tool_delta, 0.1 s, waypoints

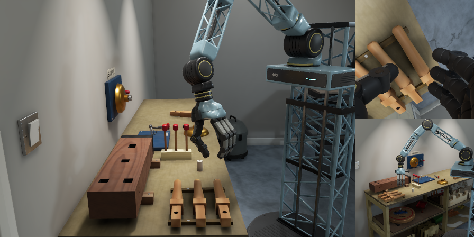R 118 386 1027, 19 96 -18, 81 -26 -52, 48, tips 0 -37 175, 30 34 178, 0 34 178, -30 34 178. Camera 1411, -1 25 97, 100 2 0

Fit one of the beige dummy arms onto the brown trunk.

R492507512504494486501t500501499i500500500m500500500r500500500
